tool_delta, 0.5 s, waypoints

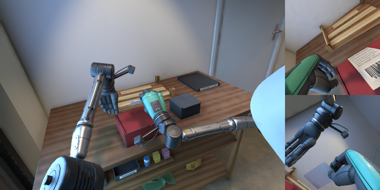R -29 328 562, -29 37 88, -19 -93 33, 0, tips 15 43 123, 20 55 125, 4 53 125, -12 50 121, -28 52 109. L -152 372 566, 12 98 -14, 39 -17 -90, 8, tips 15 -35 125, 21 -58 126, 4 -58 125, -12 -59 122, -27 -61 109. Base. Camera 507, -5 48 88, 100 10 0

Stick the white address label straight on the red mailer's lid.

R501477512499496490501t500509496i500494498m501496498r500499499l500500500 L535494502504500500499t500500500i500500500m500500500r500500500l500500500 B500500500
